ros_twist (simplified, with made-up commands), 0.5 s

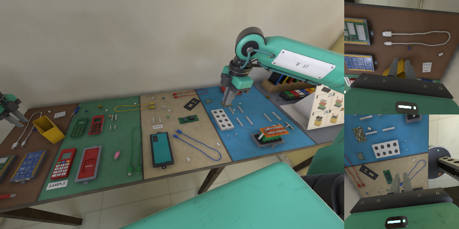R 434 -364 218, 0 -1 -100, -99 14 0, 11. L 723 497 95, -1 0 -100, 97 -24 -1, 20. Base. Camera 131 -25 559, 65 -23 -73, -33 -94 0

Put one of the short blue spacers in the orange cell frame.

right_twist: {linear: {x: 0.002, y: 0.004, z: -0.008}, angular: {x: 0.00, y: 0.00, z: 0.00}}
right_gripper: {position: 0.011}
left_twist: {linear: {x: 0.051, y: 0.015, z: -0.107}, angular: {x: 0.00, y: -0.01, z: 0.18}}
left_gripper: {position: 0.020}
cmd_vel: {linear: {x: 0.000, y: 0.000}, angular: {z: 0.000}}
